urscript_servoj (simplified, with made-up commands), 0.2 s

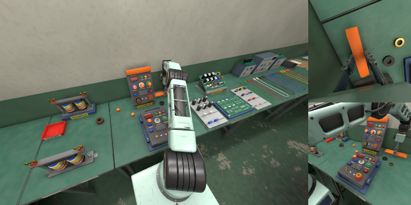R joints 26 71 9 40 -9 70 -105, 664 -269 33, -1 1 -100, -100 9 1, 34. Torso joints 324. Base. Camera -5 105 681, 64 -26 -72, -37 -93 0
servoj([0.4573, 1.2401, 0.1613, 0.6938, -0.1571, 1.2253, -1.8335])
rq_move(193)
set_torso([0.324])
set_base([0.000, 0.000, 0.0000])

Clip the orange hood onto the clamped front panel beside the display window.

servoj([0.4828, 1.1726, 0.1641, 0.7755, -0.1558, 1.2115, -1.8459])
rq_move(220)
